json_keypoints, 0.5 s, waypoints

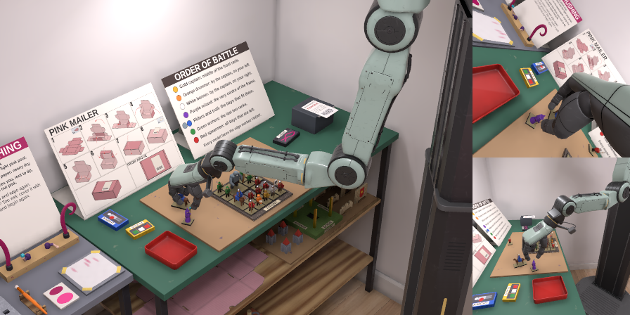R 602 -162 85, 1 -22 -98, 95 -29 8, 13, tips 20 33 149, 20 79 150, 8 52 89, -14 49 79. Base. Camera 287 1518 1370, 8 -83 -55, -100 -9 -1
{"arm": {"points": [600.9, -135.9, 202.3, 586.3, -157.5, 84.0, 618.0, -167.3, 86.5], "thumb": [19.8, 33.2, 148.8], "index": [20.2, 79.2, 150.5], "middle": [7.8, 52.1, 89.0], "ring": [-13.9, 48.6, 79.4]}, "base": [0.0, 0.0, 0.000]}

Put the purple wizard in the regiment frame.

{"arm": {"points": [600.2, -135.9, 169.6, 588.2, -158.3, 51.5, 614.8, -166.5, 53.7], "thumb": [19.6, 36.1, 149.3], "index": [21.1, 76.1, 150.0], "middle": [7.7, 52.2, 89.2], "ring": [-13.9, 48.6, 79.5]}, "base": [-0.1, 0.0, 0.000]}
